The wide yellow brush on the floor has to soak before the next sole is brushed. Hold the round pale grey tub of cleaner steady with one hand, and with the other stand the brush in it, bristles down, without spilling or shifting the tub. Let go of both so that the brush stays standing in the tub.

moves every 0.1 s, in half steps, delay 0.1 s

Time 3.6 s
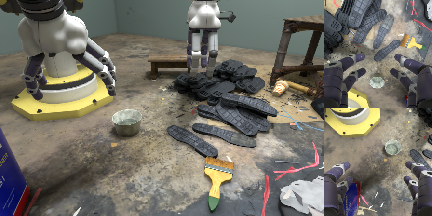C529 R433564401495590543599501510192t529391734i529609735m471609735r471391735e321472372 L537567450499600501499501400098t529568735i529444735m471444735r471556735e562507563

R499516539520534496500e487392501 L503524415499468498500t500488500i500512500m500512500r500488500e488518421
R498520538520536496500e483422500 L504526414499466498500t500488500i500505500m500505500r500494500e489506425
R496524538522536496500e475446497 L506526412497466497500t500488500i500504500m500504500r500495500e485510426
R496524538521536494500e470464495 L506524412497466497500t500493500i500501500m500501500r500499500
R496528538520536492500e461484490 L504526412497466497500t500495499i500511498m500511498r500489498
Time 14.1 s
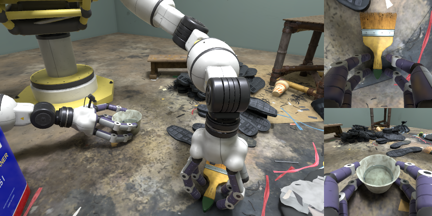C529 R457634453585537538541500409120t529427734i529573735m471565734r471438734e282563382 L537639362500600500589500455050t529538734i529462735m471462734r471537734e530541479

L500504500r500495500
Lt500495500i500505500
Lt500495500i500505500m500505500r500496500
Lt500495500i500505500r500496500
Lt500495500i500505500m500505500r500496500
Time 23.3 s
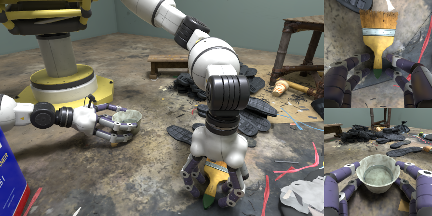C529 R457634453585537538541500409120t529428734i529573735m471565734r471438734e282563382 L538639364500600499590500457054t530540735i529460735m471458736r471541736e532541481

Lt500495500i500505500r500492499
L499504503t500495500i500505500m500507499r500493499
Lt500495500i500505500m500506500r500494500
Lt500495500i500505500m500506500r500495500
Lt500495500i500505500m500505500r500495500
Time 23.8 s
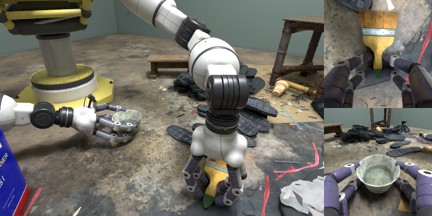C529 R457634453585537538541500409120t529428734i529573735m471565734r471438734e282563382 L538639364499600498590499457037t530531735i529469735m471469735r471529735e533542483

Lt500495500i500505500m500506500r500494500
Lt500495500i500505500m500501500r500499500
Lt500495500i500505500m500500499
Lt500499500i500505500
Lt500495498i500507498m500510497r500491497
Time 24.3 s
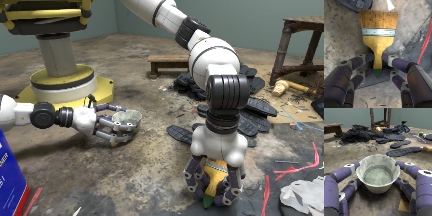C529 R457634453585537538541500409119t529428734i529573735m471565734r471438734e282563382 L538639364499600497590500457025t530525735i529475735m471470735r471528735e533542483

Lt500487494i500519492m500523492r500478492
Lt500478491i500531486m500534487r500466486
Lt500477490i500533485m500536485r500463484
Li500532485
hold
hold
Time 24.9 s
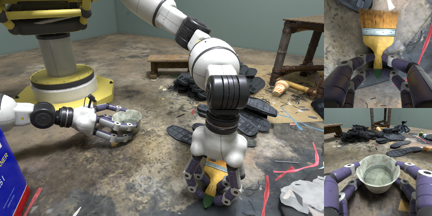C529 R457634453585537538541500409119t529428734i529573735m471565734r471438734e282563382 L538639364499600497590500457020t529523734i529478734m471474734r471526734e533542483

hold
L501500502500500500500
L501498502498500501500
L500494500496500501500
L500488500495500504500
L500482500493500505500
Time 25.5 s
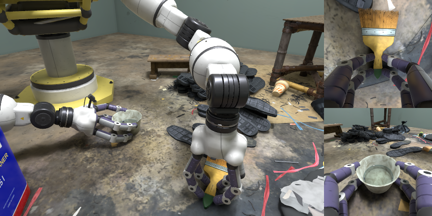C529 R457634453585537538541500409119t529428734i529573735m471565734r471438734e282563382 L538639364498600496590500457020t529523734i529478734m471473734r471526734e534542485

L503480501491500506500
L500476500490500506500
L500472500488500507500
L501468502486500508500
L501470502488500507500
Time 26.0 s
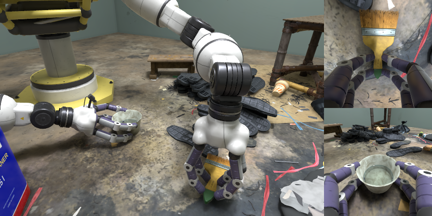C529 R457634453585537538541500409119t529428734i529573735m471565734r471438734e282563382 L538633364495599488590500457020t529523734i529478734m471473734r471526734e539542491

L503478501493500505500
L499490498497502503500
L500500500
hold
hold
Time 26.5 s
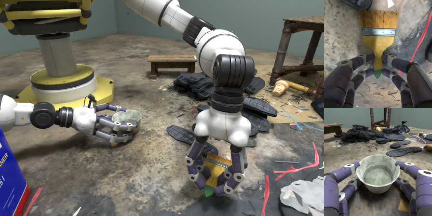C529 R457634453585537538541500409119t529428734i529573735m471565734r471438734e282563382 L538629364491598482590500456020t529523734i529478734m471473734r471526734e542543497

hold
L500482500
L499462503
L494432507498504501500
L486418514497512503500
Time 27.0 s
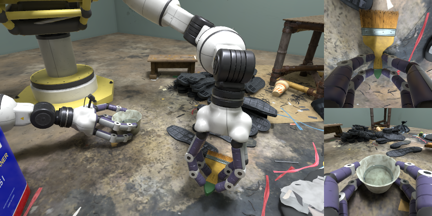C529 R457634453585537538541500409119t529428734i529573735m471565734r471438734e282563382 L538624364491598481590500456020t529523734i529478734m471474734r471526734e543542497

L480408525491522506500
L473412535488532509500
L463418547489536511500
L456426552491536514500
L450432559491536516500
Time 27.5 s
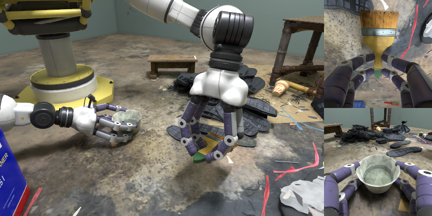C529 R457634453585537538541500409119t529428734i529573735m471565734r471438734e282563382 L530602372482595475578498437020t529523734i529478734m471474734r471526734e552536508

L447440562491536516500
L441448567492536518500
L439456569492538518500
L438462572495538519500
L435468574495538519500
